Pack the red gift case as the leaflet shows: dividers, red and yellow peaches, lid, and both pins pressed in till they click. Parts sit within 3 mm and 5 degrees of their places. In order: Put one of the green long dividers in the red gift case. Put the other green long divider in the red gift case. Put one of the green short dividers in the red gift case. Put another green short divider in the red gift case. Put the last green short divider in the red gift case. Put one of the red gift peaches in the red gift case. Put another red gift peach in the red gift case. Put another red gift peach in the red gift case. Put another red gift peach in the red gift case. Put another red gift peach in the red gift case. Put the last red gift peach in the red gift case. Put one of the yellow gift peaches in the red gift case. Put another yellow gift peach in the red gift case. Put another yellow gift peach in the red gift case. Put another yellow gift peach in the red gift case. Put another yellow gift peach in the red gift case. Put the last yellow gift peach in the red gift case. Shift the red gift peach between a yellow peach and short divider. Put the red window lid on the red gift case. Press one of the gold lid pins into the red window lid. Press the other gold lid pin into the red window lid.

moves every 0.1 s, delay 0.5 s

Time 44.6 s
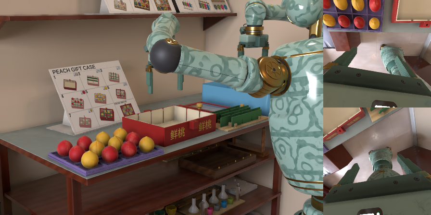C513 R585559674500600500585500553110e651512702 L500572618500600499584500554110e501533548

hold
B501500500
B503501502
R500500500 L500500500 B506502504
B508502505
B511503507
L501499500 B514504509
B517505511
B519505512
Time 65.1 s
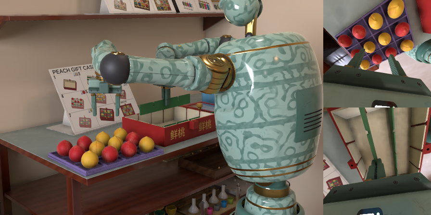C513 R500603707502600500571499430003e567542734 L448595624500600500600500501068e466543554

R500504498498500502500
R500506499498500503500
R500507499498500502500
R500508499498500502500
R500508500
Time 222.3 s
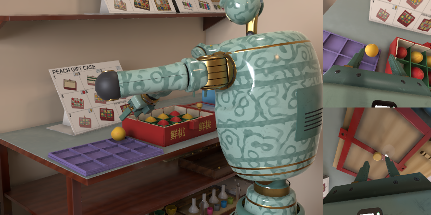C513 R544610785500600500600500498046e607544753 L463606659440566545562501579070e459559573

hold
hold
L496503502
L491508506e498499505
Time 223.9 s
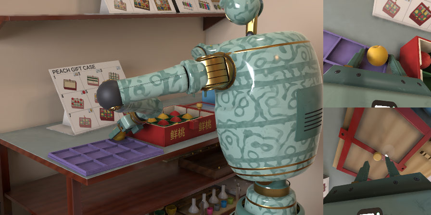C513 R544610785500600500600500498046e608544753 L453624663438564546560501580070e459566574

hold
hold
hold
L500491499
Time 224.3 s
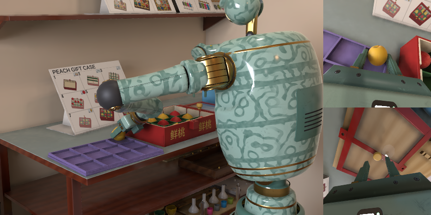C513 R544610785500600500600500498046e608544753 L453624662438564546560501580052e459566574

L500482499
L500476497499500500500
L499475494498501499500
L498482491492503498500
L498492489486506497500
L497499488483507496500e499484497
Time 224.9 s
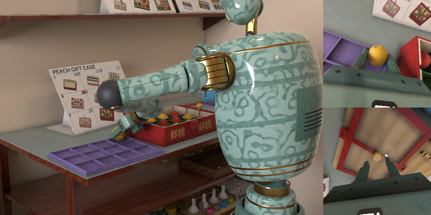C513 R544610785500600500600500498046e608544753 L453623662438564546560501580052e459565574

L497501487483507495500
L497501486483507495500
L497502485483508496500
L497501486483508496500
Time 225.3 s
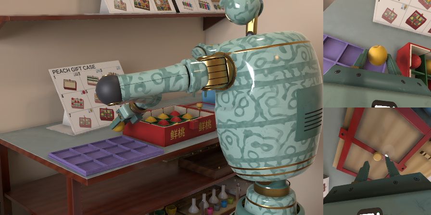C513 R544610785500600500600500498046e608544753 L452614660440567544562504579052e460561571

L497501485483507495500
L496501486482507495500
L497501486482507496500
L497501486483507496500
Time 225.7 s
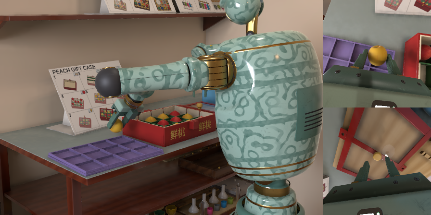C513 R544610785500600500600500498046e607544753 L451614655450581531570517569051e459555570

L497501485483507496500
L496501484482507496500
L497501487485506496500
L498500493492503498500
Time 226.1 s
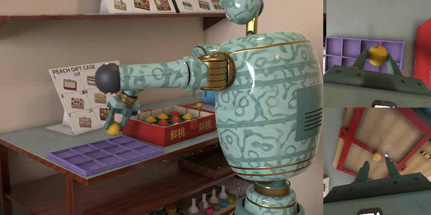C513 R544610785500600500600500498046e607544753 L450615649459590515579527555053e459552571

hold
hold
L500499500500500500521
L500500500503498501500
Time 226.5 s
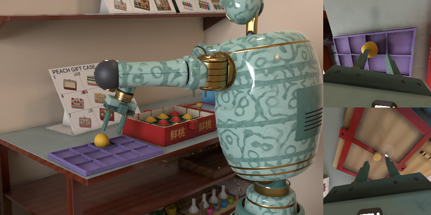C513 R544610785500600500600500498046e607544753 L449615644464593499585533540049e458550575

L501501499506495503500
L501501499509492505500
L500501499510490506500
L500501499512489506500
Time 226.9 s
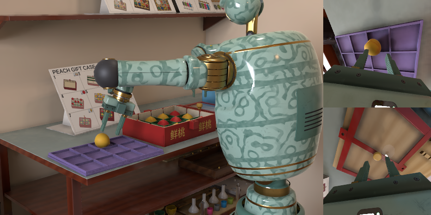C513 R544610785500600500600500498046e607544753 L448616641467594491588535533049e458550576

L500502499513488507500
L500501499514487507500
L500501499513488507500
L500501498513488507500
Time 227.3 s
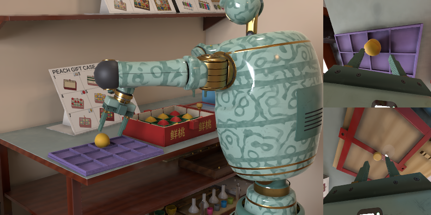C513 R544610785500600500600500498046e607544753 L448616641463593495584535541070e458551574

L500501498513487507500
L500501498514487507500
L500501498513488508500
L500502498513488508500
